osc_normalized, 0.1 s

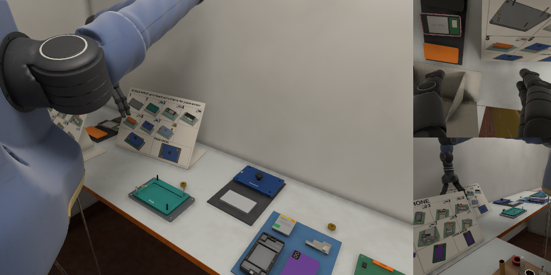R 711 -109 201, -1 -1 -100, -53 -85 1, 152, tips 0 -92 177, 15 91 178, -15 91 178. Base. Camera -496 -478 695, 88 -6 -47, -5 -100 4

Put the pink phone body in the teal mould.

[0.084, 0.110, -0.006, 0.000, 0.000, 0.000, -1.00, 0.000, 0.000, 0.000, 0.000, 0.000, 0.000, 0.000, 0.000, 0.000, 0.000, 0.000, 0.000]
